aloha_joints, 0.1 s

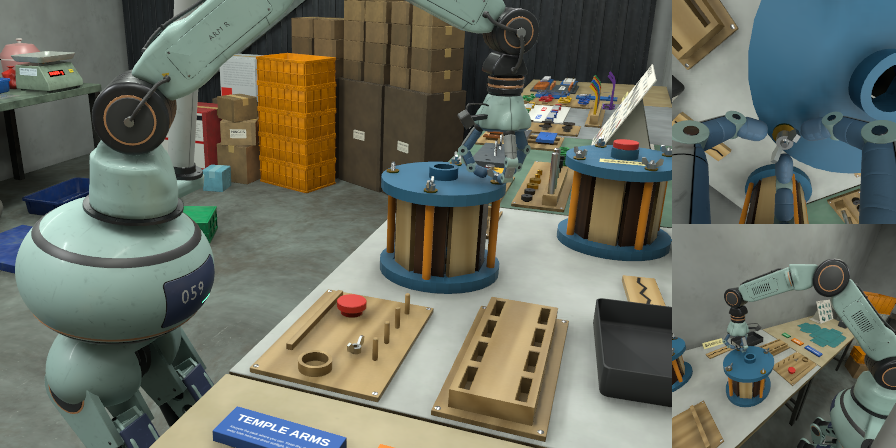R joints -28 37 73 -5 64 -87, 517 281 188, 0 -1 -100, -46 89 0, 36, tips 0 -26 132, 23 13 132, -22 13 133. Torso joints 270. Base. Camera 698 -905 516, -36 87 -33, 92 38 0
[-0.496, 0.638, 1.267, -0.080, 1.116, -1.526, 0.25, 0.000, -0.026, 0.132, 0.023, 0.013, 0.132, -0.022, 0.013, 0.133, 0.270, 0.000, 0.000, 0.000]

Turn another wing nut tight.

[-0.494, 0.639, 1.264, -0.073, 1.121, -2.013, 0.23, 0.000, -0.023, 0.132, 0.018, 0.010, 0.132, -0.019, 0.011, 0.132, 0.270, 0.000, 0.000, 0.000]
